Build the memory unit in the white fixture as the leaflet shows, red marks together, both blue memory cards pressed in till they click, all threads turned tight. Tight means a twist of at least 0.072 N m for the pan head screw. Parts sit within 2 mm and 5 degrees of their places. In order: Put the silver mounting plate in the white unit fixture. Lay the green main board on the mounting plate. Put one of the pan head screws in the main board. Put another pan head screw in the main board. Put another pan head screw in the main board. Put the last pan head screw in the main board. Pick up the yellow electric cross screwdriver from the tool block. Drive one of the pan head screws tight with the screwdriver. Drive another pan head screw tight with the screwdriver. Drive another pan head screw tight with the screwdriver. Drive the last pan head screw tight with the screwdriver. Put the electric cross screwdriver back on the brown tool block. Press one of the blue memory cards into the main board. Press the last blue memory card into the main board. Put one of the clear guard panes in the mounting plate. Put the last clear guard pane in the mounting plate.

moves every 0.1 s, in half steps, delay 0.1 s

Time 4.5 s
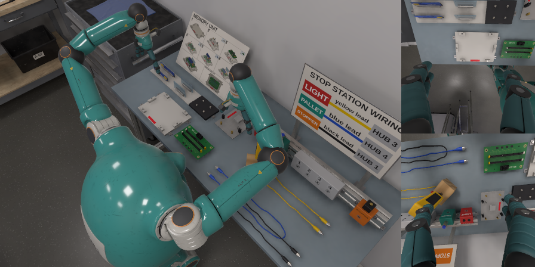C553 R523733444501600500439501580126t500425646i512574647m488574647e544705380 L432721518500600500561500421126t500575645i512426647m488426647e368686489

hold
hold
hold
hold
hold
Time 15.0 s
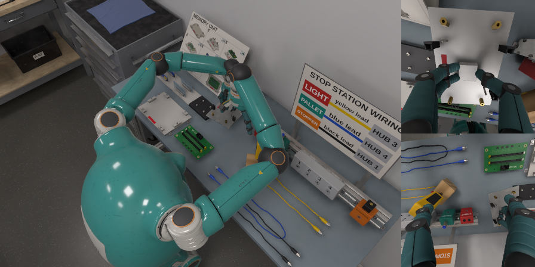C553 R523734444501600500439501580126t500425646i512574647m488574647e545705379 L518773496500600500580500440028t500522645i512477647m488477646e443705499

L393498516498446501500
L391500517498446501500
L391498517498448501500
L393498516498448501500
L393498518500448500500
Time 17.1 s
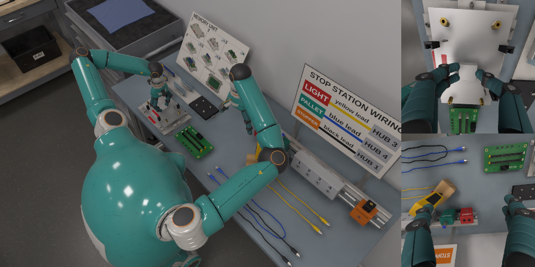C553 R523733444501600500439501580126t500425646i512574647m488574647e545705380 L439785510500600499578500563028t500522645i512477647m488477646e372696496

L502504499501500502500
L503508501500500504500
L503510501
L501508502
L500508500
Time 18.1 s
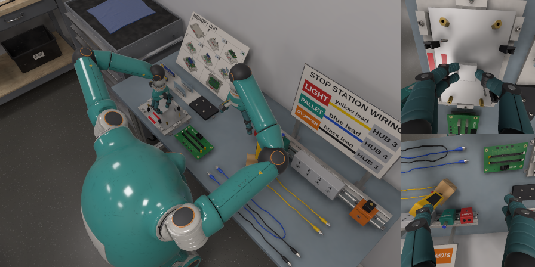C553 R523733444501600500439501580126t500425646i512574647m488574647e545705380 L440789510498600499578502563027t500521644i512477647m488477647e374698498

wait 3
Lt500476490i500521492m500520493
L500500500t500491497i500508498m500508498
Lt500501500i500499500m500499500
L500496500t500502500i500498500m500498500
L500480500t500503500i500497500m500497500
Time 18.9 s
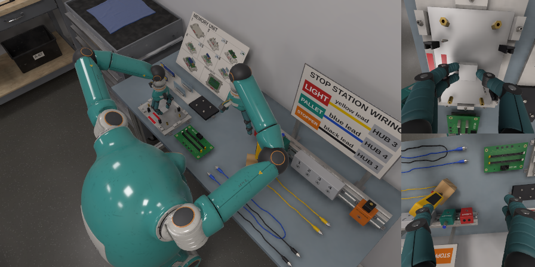C553 R523733444501600500439501580126t500425646i512574647m488574647e545705380 L440790510498600499578502563031t500524645i512476647m488476647e375698498

L502460499t500503500i500496500m500496500
L511444489500510500500t500506500i500494500m500494500
L521440477500522500500
L539460461500540500500t500504501e521492509
L555486448498554501500e540500521
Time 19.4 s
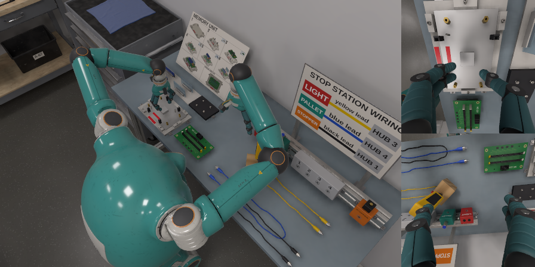C553 R523733444501600500439501580126t500425646i512574647m488574647e545705380 L443778507498600500584501554043t500530645i512470647m488470647e373696497

L564498443498562501500e557504525
L563506441498564501500t500501500
L564496443499564498500
L560502440499562498500
L563502441499562498500
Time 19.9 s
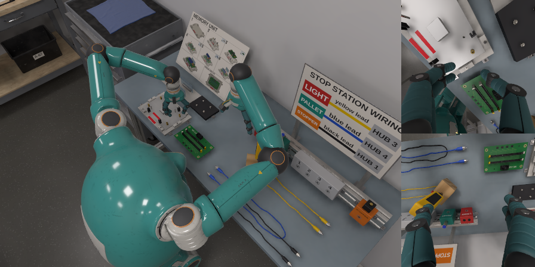C553 R523733444501600500439501580126t500425646i512574647m488574647e544704379 L458777493498600499600502504046t500532646i512469647m488469647e387697502

L563500441499562498500
L563502441500562500500
L563500441500562500500
L560500444499560498500e580506501
L553500449499556498500e572502498
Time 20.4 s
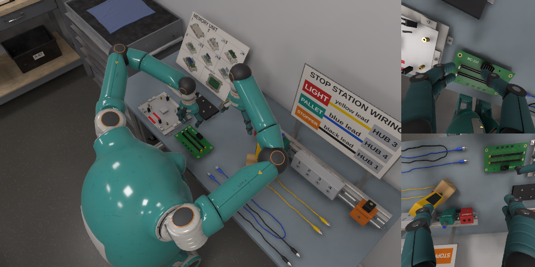C553 R523733444501600500439501580126t500425646i512574647m488574647e544705379 L476778475499600500583501444046t500532646i512469647m488469647e408701506

L540502461499542498500
L527500475499526498500
L513498489500514500500
L505500496
hold
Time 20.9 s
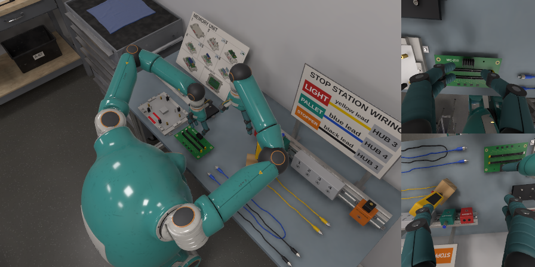C553 R523733444501600500439501580126t500425646i512574647m488574647e545705380 L484778468499600500563500422046t500532646i512469647m488469647e421702505

hold
hold
L500516500
L500532500
L502546499
L500548500
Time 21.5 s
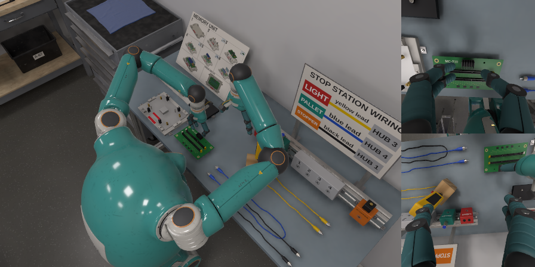C553 R523733444501600500439501580126t500425646i512574647m488574647e545705380 L484781468499600500563500423046t500532646i512469647m488469647e422704505

L500540500
L500526500
L500514500
L501506502
hold
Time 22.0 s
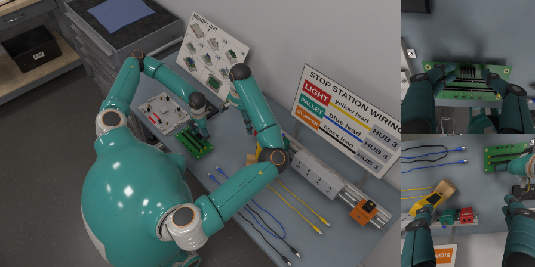C553 R523733444501600500439501580126t500425646i512574647m488574647e545705380 L484790468499600500563500423046t500532646i512469647m488469647e424709506

L500500500
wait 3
Lt500495500i500505500m500506500
hold
Lt500494500i500506500m500506500
Lt500494500i500506500m500506500
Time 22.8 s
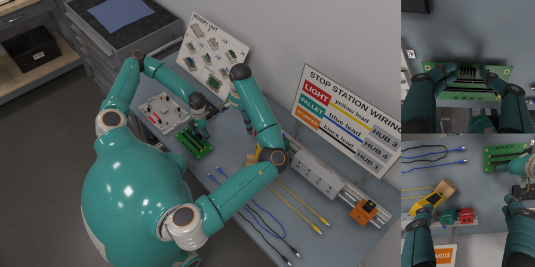C553 R523733444501600500439501580126t500425646i512574647m488574647e545705380 L484790468499600500563500423039t500529646i512472647m488473647e424709506

Lt500494500i500506500m500506500
Lt500494500i500506500m500506500
Lt500494500i500506500m500506500
Lt500499499i500501499m500502499
Lt500496498i500503498m500504498
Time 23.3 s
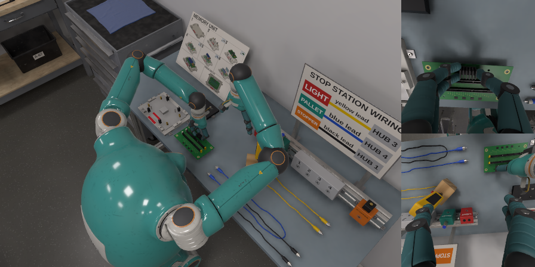C553 R523733444501600500439501580126t500425646i512574647m488574647e545705380 L484790468499600500563500423027t500523646i512479647m488479647e424709506

Lt500492497i500505498m500506498
Lt500489497i500507499m500508498
Lt500490497i500506499
L500490500
L500472500i500507498
L493454509m500508497
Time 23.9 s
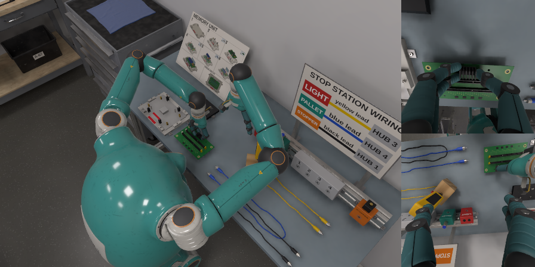C553 R523733444501600500439501580126t500425646i512574647m488574647e545705380 L484789468499600500563500423025t500521645i512480647m488479647e423709506

L481444522
L465452544498500501500
L450472565e423474500
L440490577499500503500e416480499
L435498581499500503500e416486494
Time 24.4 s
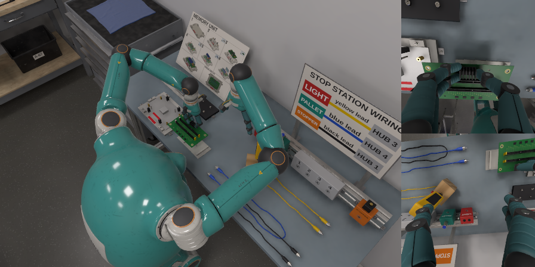C553 R523733444501600500439501580126t500425646i512574647m488574647e545705379 L476778479499600499563500423025t500521645i512480647m488479647e411702506

L435502581497500503500e424494491
L438498582499500503500e428490487
L437500580499500503500
L435500581499500503500
L437500580499500503500
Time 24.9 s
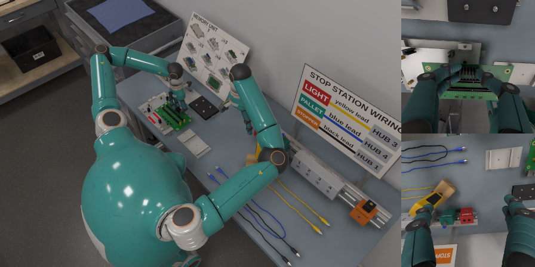C553 R523733444501600500439501580126t500425646i512574647m488574647e545705380 L460778499497600497563500423025t500521645i512480647m488479647e390699503

L441502575500500504500
L453508557
L474516534
L491518514
L497512503
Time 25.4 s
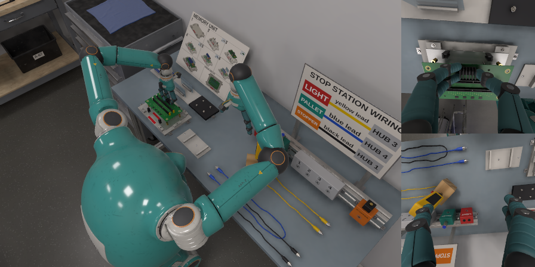C553 R523733444501600500439501580126t500425646i512574647m488574647e545705380 L447781516495600496563500423025t500521645i512480647m488479647e381698501

L500504500
hold
L500500500
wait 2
L502502499500502500500
L502506499501502497500
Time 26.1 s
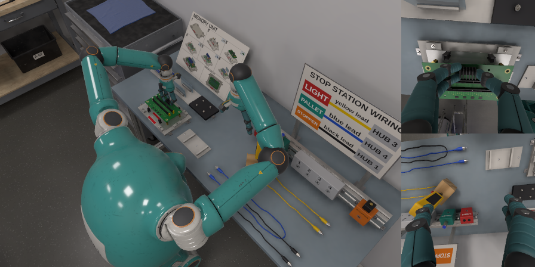C553 R523733444501600500439501580126t500425646i512574647m488574647e545705380 L447782516495600497563500423025t500521645i512480647m488479647e381699501

L499510498501502497500
L499510498
L500510500500502500500
L501512502
L500512500
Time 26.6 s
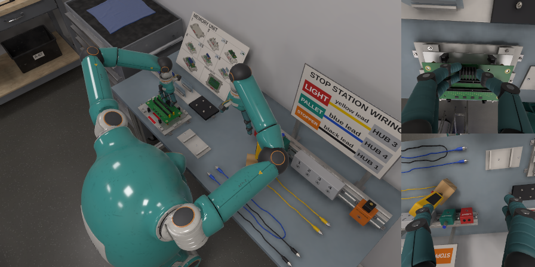C553 R523733444501600500439501580126t500425646i512574647m488574647e545705380 L447785516496600497562500421025t500521645i512480647m488479647e381699501

L500510500
L500508500
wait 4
Lt500494499i500504499m500505499
L500500500t500499500i500501500m500501500
Lt500501500i500499500m500499500
L500496500t500502500i500498500m500498500
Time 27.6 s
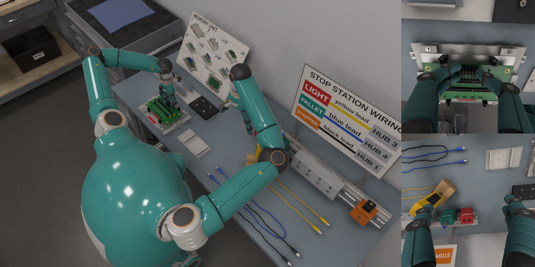C553 R523733444501600500439501580126t500425646i512574647m488574647e545705380 L447787516496600497562500421026t500522646i512479647m488478647e381700501

L500478500t500503500i500496500m500497500
L500460500t500505500i500494500m500495500
L499454498t500513500i500487500m500487500
L499460498t500514500i500486500m500487500
L500476500
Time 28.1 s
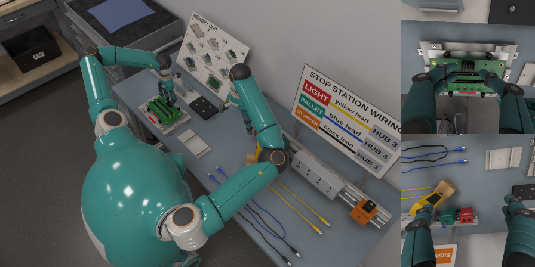C553 R523733444501600500439501580126t500425646i512574647m488574647e545705380 L447779516496600497562500421045t500532646i512470647m488469647e380698500

hold
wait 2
L500500500
Lt500505501i500495501m500494501
Lt500517502i500483502m500483502
Lt500528501i500474501m500472501
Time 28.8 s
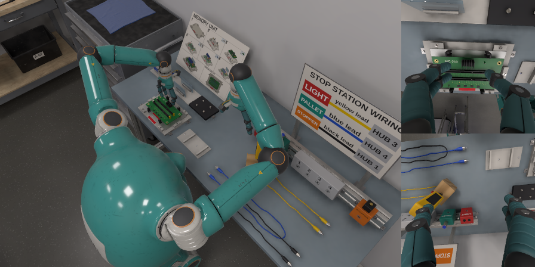C553 R523733444501600500439501580126t500425646i512574647m488574647e545705380 L447777516496600497562500421066t500542647i512459648m488459648e379697500

Lt500531498i500474499m500472499
Lt500519498i500481498m500480498
Lt500509498i500488498m500490498
hold
Lm500499499
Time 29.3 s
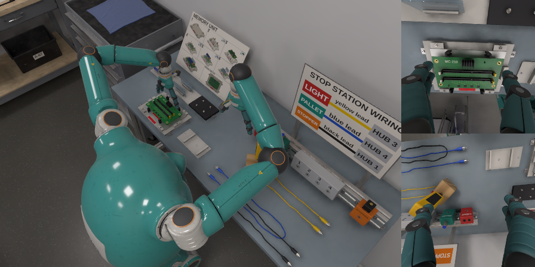C553 R523733444501600500439501580126t500425646i512574647m488574647e545705380 L447777516496600497562500421126t500574646i512427647m488427647e379697500

Lt500496500i500504500m500504500
L504500500t500488500i500512500m500512500
L507500502500504500500i500511500
L509500501500506500500t500491499i500510499m500510499
L511502500500506500500t500493499i500511499m500510499
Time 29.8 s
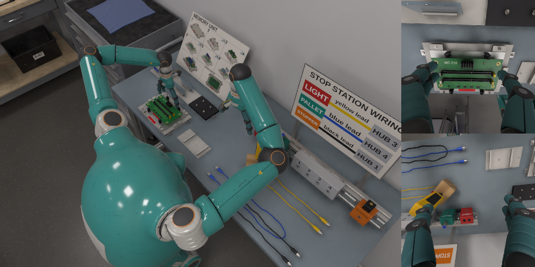C553 R523733444501600500439501580126t500425646i512574647m488574647e545705380 L448777516496600497560500420109t500564646i512437647m488438647e380697500

L513504501501508497500t500494500i500511500m500510500
L516504502501510497500t500494500i500512500m500511500
L520504501500510500500t500493500i500513497m500512498
L522504502500512500500t500492500i500512493m500511494e522496506
L525504503500514500500t500492500i500513486m500512488e522498506
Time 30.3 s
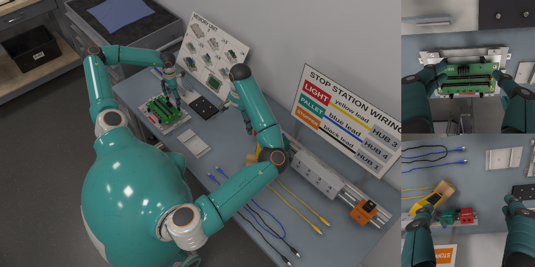C553 R523733444501600500439501580126t500425646i512574647m488574647e545705380 L452778516497600498554500416081t500553646i512456645m488455646e383699501

L527502502499514498500t500492498i500512487m500512486
L526506501499516498500t500491494i500511491m500511490
L529506502502518499500t500491491i500510497m500511495
L529506504502518499500t500490488i500511500m500510499
L529506504499516498500t500489489i500511500m500512500
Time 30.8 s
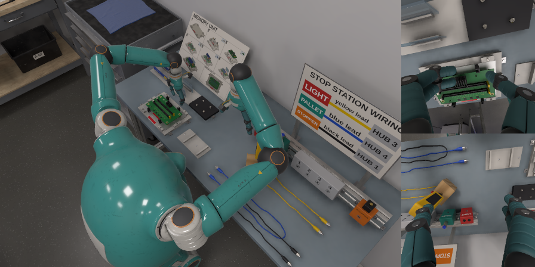C553 R523733444501600500439501580126t500425646i512574647m488574647e544705379 L460779517497600498540499408048t500539638i512475631m488474631e389700503

L529506502499516498500t500491493i500505500m500505500
L529506502502516499500t500493497i500504499m500505499
L530506501502518499500t500494500m500503500
L529504504499518498500t500495500i500502500m500503500
L529504504499516498500t500493500
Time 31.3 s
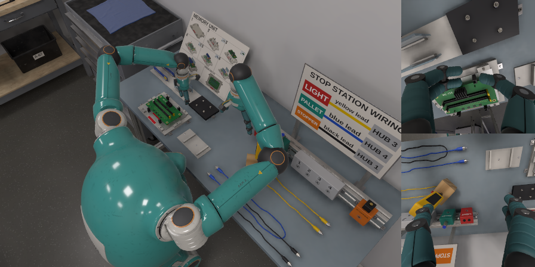C553 R523733444501600500439501580126t500425646i512574647m488574647e544705379 L467781517498600499527499404027t500527629i512483631m488482631e396702505

L529506502502516499500t500494500
L526510501502516499500t500494500
L524510501502514499500t500499499i500501499m500501499
L522512502500512500500t500497497i500504498m500504498
L520514503499512498500t500499499i500501499m500501499
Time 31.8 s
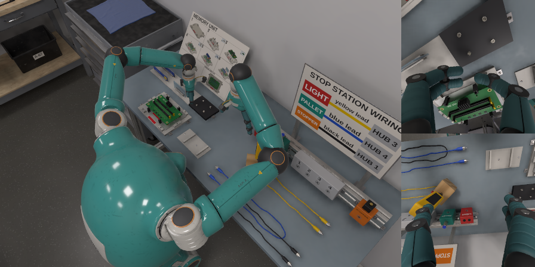C553 R523733444501600500439501580126t500425646i512574647m488574647e544705379 L475783518499600499511499401018t500519629i512484630m488485630e403704506

L516518502499510498500t500496499i500503499m500502499
L513518501502508499500t500499502i500498501m500498501
L509518501502506499500
L506518500500504500500t500501501
L504518500500502500500
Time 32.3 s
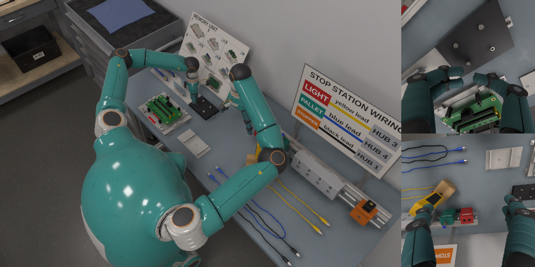C553 R523733444501600500439501580126t500425646i512574647m488574647e544705379 L478788518500600499503499400015t500517629i512485630m488485630e407707507

L504516500500502500500
L503516501
L503514501
L502512499
L500510500
